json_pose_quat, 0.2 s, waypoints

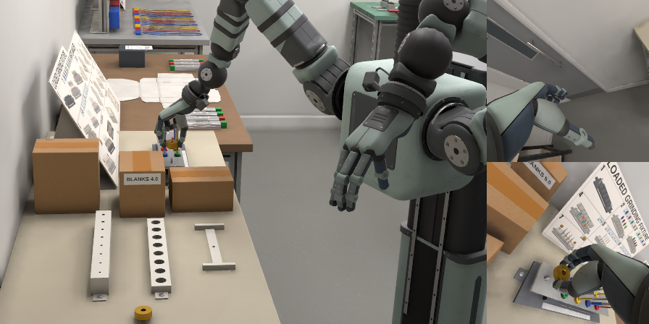R 298 -542 101, -1 0 -100, 75 -66 -1, 23, tips 12 19 104, 21 56 106, 5 54 105, -8 36 47. L 470 380 330, 0 0 -100, -97 -23 0, 81, tips 13 10 103, 18 -89 104, 3 -89 105, -11 -90 102. Base. Camera 1135 1159 718, -49 -80 -33, -86 51 4
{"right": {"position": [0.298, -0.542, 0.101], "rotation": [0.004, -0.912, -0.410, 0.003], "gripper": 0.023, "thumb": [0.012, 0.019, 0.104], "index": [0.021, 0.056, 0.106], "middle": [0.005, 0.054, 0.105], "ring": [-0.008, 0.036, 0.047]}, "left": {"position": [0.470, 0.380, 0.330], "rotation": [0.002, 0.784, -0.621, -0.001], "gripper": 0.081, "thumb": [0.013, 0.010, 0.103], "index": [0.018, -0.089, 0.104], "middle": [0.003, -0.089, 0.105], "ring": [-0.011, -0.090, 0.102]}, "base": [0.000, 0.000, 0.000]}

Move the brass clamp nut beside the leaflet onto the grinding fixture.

{"right": {"position": [0.297, -0.541, 0.080], "rotation": [0.002, -0.912, -0.410, 0.003], "gripper": 0.008, "thumb": [0.012, 0.032, 0.102], "index": [0.020, 0.050, 0.104], "middle": [0.005, 0.048, 0.102], "ring": [-0.008, 0.035, 0.048]}, "left": {"position": [0.470, 0.381, 0.330], "rotation": [0.003, 0.782, -0.624, -0.002]}}
